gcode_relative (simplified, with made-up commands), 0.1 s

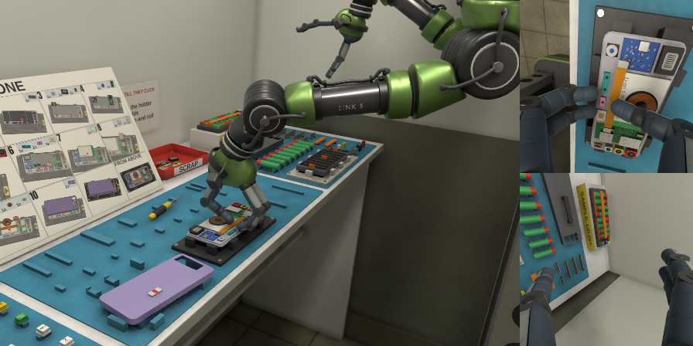R 502 -221 302, 76 0 -64, 64 0 76, 126, tips 0 -75 146, 12 74 147, -12 74 147. L 396 357 29, -12 0 -99, 99 6 -12, 13, tips 0 13 125, 12 -17 130, -12 -17 130. Base. Camera 7 1018 425, 43 -83 -35, -87 -48 6

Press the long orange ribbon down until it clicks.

T2 G91 G1 X-0.3 Y-0.3 Z3.5 A0.0 B0.0 C0.0 S20.5
T2 M100 (thumb) 0.0 0.8 1.2
